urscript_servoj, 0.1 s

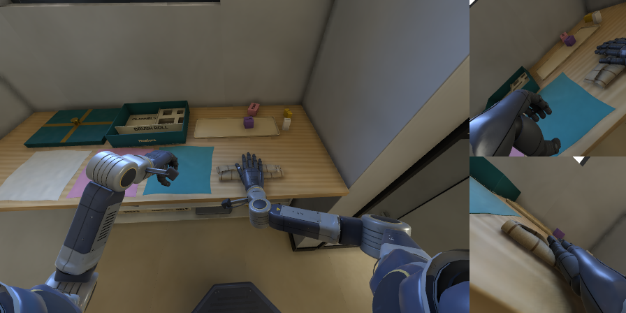R joints 42 45 -113 93 -29 -64 95, 538 -78 796, 51 0 -86, 86 -1 51, 29, tips 56 104 74, 26 144 97, 4 153 102, -18 145 97, -40 123 86. L joints 55 36 -62 120 27 -89 17, 471 191 938, 10 -2 -99, -98 17 -10, 45, tips 15 -17 124, 21 -76 125, 4 -77 126, -13 -77 122, -28 -79 110. Torso joints 557. Base. Camera 111 -4 1417, 67 -4 -74, -5 -100 0
servoj([0.7274, 0.7916, -1.9700, 1.6303, -0.5145, -1.1252, 1.6620]) # right
rq_move(177) # right
set_thumb([0.056, 0.104, 0.074]) # right
set_index([0.026, 0.144, 0.097]) # right
set_middle([0.004, 0.153, 0.102]) # right
set_ring([-0.018, 0.145, 0.097]) # right
set_little([-0.040, 0.123, 0.086]) # right
servoj([0.9651, 0.6281, -1.0899, 2.0991, 0.4787, -1.5584, 0.3028]) # left
rq_move(136) # left
set_thumb([0.015, -0.017, 0.124]) # left
set_index([0.021, -0.076, 0.125]) # left
set_middle([0.004, -0.077, 0.126]) # left
set_ring([-0.013, -0.077, 0.122]) # left
set_little([-0.028, -0.079, 0.110]) # left
set_torso([0.557])
set_base([0.000, 0.000, 0.0000])

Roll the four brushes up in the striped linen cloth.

servoj([0.7054, 0.7962, -1.9442, 1.5988, -0.5005, -1.1055, 1.6568]) # right
rq_move(176) # right
set_thumb([0.056, 0.104, 0.075]) # right
set_index([0.026, 0.143, 0.097]) # right
set_little([-0.040, 0.123, 0.085]) # right
servoj([0.9635, 0.6296, -1.0889, 2.0968, 0.4797, -1.5581, 0.3033]) # left
set_middle([0.004, -0.077, 0.125]) # left
set_little([-0.028, -0.078, 0.110]) # left
set_base([0.000, 0.000, -0.0001])
